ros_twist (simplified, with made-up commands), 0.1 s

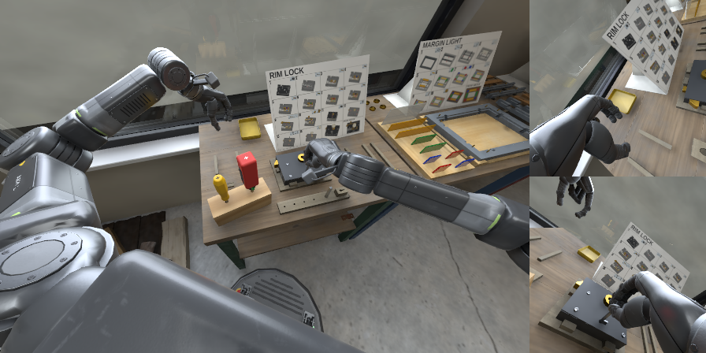R 500 38 109, 27 23 -94, 78 52 35, 0, tips 15 41 123, 24 52 125, 6 52 125, -10 43 56, -22 42 51. L 516 355 172, -9 -12 -99, -100 5 8, 46, tips 15 -17 124, 23 -77 125, 6 -77 126, -10 -40 66, -22 -39 59. Base. Head 21 51. Camera 97 29 559, 54 23 -81, 36 -93 -2

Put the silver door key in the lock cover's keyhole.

right_twist: {linear: {x: 0.003, y: 0.002, z: -0.021}, angular: {x: 0.00, y: 0.00, z: 0.00}}
right_gripper: {position: 0.000}
right_thumb: {thumb_x: 0.000, thumb_y: 0.000, thumb_z: 0.000}
right_index: {index_x: 0.000, index_y: 0.000, index_z: 0.000}
right_middle: {middle_x: 0.000, middle_y: 0.000, middle_z: 0.000}
right_ring: {ring_x: 0.000, ring_y: 0.000, ring_z: 0.000}
right_little: {little_x: 0.000, little_y: 0.000, little_z: 0.000}
left_twist: {linear: {x: 0.000, y: 0.000, z: 0.000}, angular: {x: 0.00, y: 0.00, z: 0.00}}
left_gripper: {position: 0.046}
left_thumb: {thumb_x: 0.000, thumb_y: 0.000, thumb_z: 0.000}
left_index: {index_x: 0.000, index_y: 0.000, index_z: 0.000}
left_middle: {middle_x: 0.000, middle_y: 0.000, middle_z: 0.000}
left_ring: {ring_x: 0.000, ring_y: 0.000, ring_z: 0.000}
left_little: {little_x: 0.000, little_y: 0.000, little_z: 0.000}
cmd_vel: {linear: {x: 0.000, y: 0.000}, angular: {z: 0.00}}
head: {pan: 0.00, tilt: 0.00}
